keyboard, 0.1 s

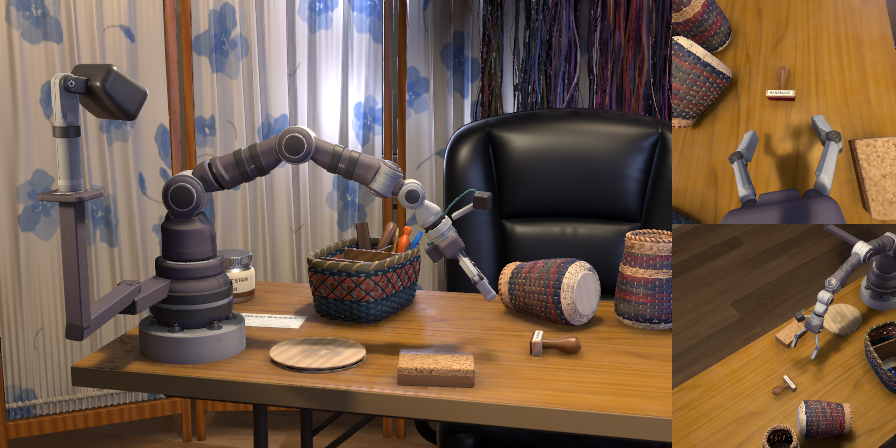R 231 360 1406, 62 79 0, 0 0 -100, 68. Camera 1216, 0 18 98, 100 1 0

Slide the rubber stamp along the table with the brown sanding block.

-
